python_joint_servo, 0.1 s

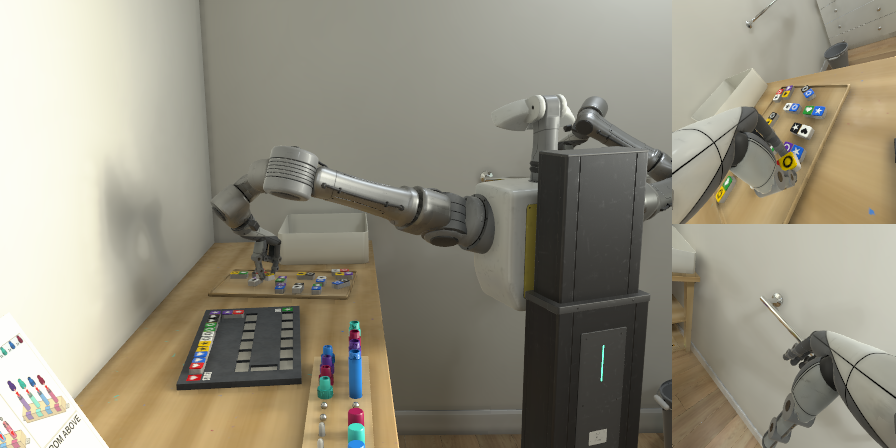R joints 42 82 -2 122 81 -98 44, 547 -423 1061, 0 0 -100, 100 0 0, 104, tips 9 -10 133, 25 112 135, 7 113 135, -11 113 131. L joints 60 114 -73 100 146 -60 -74, 438 587 867, 2 0 -100, -53 85 -1, 10, tips 15 -32 134, 16 -68 135, 7 -48 68, -11 -46 60. Torso joints 552. Base. Camera -1227 911 1349, 93 -29 -20, -30 -95 -2
right.servo_j([0.738, 1.435, -0.036, 2.136, 1.422, -1.702, 0.768])
right.gripper.move(0.104)
right.move_thumb(0.009, -0.010, 0.133)
right.move_index(0.025, 0.112, 0.135)
right.move_middle(0.007, 0.113, 0.135)
right.move_ring(-0.011, 0.113, 0.131)
left.servo_j([1.043, 1.997, -1.280, 1.743, 2.542, -1.043, -1.294])
left.gripper.move(0.010)
left.move_thumb(0.015, -0.032, 0.134)
left.move_index(0.016, -0.068, 0.135)
left.move_middle(0.007, -0.048, 0.068)
left.move_ring(-0.011, -0.046, 0.060)
torso.move(0.552)
base.move(0.000, 0.000, 0.000)

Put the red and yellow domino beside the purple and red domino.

right.servo_j([0.738, 1.435, -0.037, 2.136, 1.422, -1.702, 0.767])
left.servo_j([1.020, 2.036, -1.317, 1.666, 2.615, -1.280, -1.624])
left.gripper.move(0.000)
left.move_thumb(0.016, -0.047, 0.129)
left.move_index(0.019, -0.054, 0.131)
left.move_ring(-0.011, -0.046, 0.061)
